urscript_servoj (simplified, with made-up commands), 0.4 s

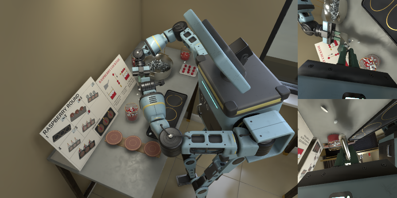R joints 87 89 -101 96 -30 66 74, 344 -403 979, 7 84 -54, -100 9 0, 15. L joints 94 -10 -86 81 86 -47 84, 353 -293 1068, -7 -73 -68, 5 68 -73, 10. Torso joints 498. Base. Camera 542 608 1970, -16 -66 -74, -98 22 1
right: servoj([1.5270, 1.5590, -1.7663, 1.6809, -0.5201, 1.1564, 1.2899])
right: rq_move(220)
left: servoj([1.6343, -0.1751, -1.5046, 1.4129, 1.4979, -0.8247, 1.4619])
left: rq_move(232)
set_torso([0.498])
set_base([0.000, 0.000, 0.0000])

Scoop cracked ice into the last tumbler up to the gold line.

right: servoj([1.5265, 1.5592, -1.7667, 1.6783, -0.5171, 1.1587, 1.2868])
right: rq_move(255)
left: servoj([1.6635, -0.1697, -1.4729, 1.4260, 1.5167, -0.8570, 1.4724])
left: rq_move(235)
set_base([0.000, 0.000, 0.0002])
